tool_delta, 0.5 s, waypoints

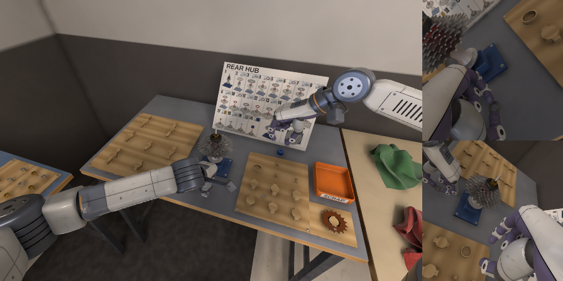R 209 396 427, 0 100 0, -88 0 48, 13, tips 15 27 124, 15 67 126, 6 43 73, -10 40 66, -21 39 59. L -8 565 370, 0 100 0, -31 0 -95, 7, tips 18 -31 106, 19 -61 108, 6 -45 64, -10 -42 57, -22 -41 52. Base. Head -17 43. Camera 593, 0 69 73, 100 0 0

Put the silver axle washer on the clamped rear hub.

R500500500500500500499t500499500i499500500m500500500r500500500l500500499 L501511386500500512493t500495499i500506498m500499499r500500500l501500499 B500500500 E501500
